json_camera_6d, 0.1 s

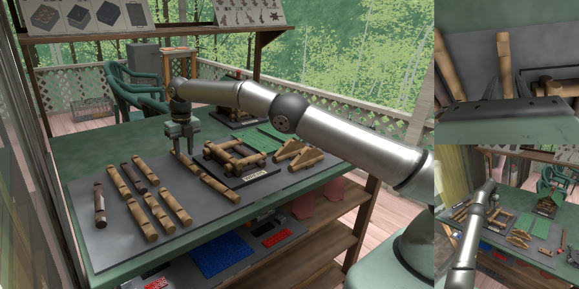R -114 30 957, 1 90 44, 83 -25 49, 37. Camera 504, 0 -90 -44
{"arm": {"position": [-0.114, 0.030, 0.957], "rotation": [-0.551, -0.360, 0.753, 0.835, -0.247, 0.492], "gripper": 0.037}}

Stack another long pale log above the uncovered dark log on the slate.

{"arm": {"position": [-0.115, 0.047, 0.965], "rotation": [-0.551, -0.361, 0.753, 0.834, -0.247, 0.493], "gripper": 0.037}}
